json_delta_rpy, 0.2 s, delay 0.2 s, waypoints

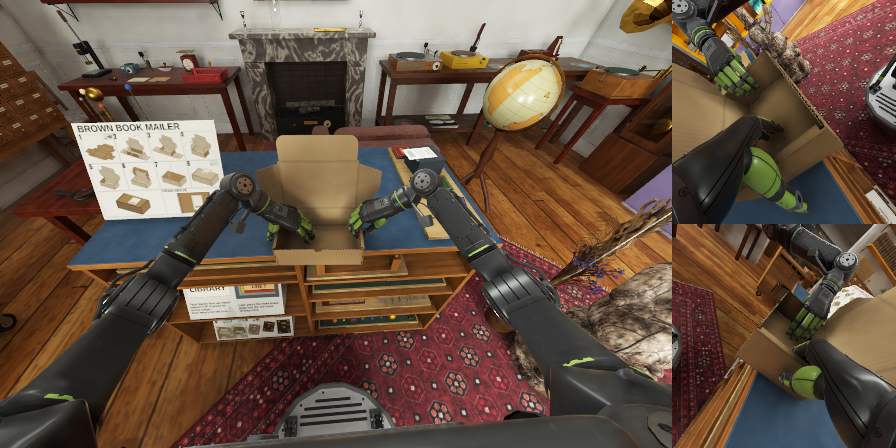R 532 -126 877, 5 16 -99, 3 99 16, 4, tips 16 57 121, 20 76 125, 4 77 124, -12 78 121, -27 83 109. L 545 107 858, 9 5 -99, 7 100 6, 96, tips 15 13 122, 21 -105 124, 4 -115 123, -13 -107 121, -28 -104 102. Base. Head -4 47. Camera 102 -6 1392, 68 -5 -73, -7 -100 0

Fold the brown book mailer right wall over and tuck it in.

{"right": {"position": {"x": 0.9, "y": 2.4, "z": 2.7}, "rotation": {"roll": -0.2, "pitch": -0.2, "yaw": 0.0}, "grip": 0.00, "thumb": {"thumb_x": 3.2, "thumb_y": 25.8, "thumb_z": -16.2}, "index": {"index_x": 0.1, "index_y": -16.6, "index_z": -3.6}, "middle": {"middle_x": 0.0, "middle_y": -7.6, "middle_z": -1.4}, "ring": {"ring_x": -0.1, "ring_y": -6.7, "ring_z": -0.6}, "little": {"little_x": 0.0, "little_y": -2.2, "little_z": 0.0}}, "left": {"position": {"x": -3.0, "y": 0.9, "z": -11.1}, "rotation": {"roll": 2.6, "pitch": 0.7, "yaw": -0.1}, "grip": 0.96, "thumb": {"thumb_x": 0.0, "thumb_y": -1.5, "thumb_z": 0.0}, "index": {"index_x": 0.0, "index_y": -0.7, "index_z": -0.4}, "middle": {"middle_x": 0.9, "middle_y": 12.5, "middle_z": 3.3}, "ring": {"ring_x": 0.0, "ring_y": 0.1, "ring_z": -0.1}, "little": {"little_x": -0.2, "little_y": 0.1, "little_z": -0.2}}, "base": {"forward": 0.0, "left": 0.1, "turn_left": 0.1}, "head": {"pan": 0.6, "tilt": -0.2}}
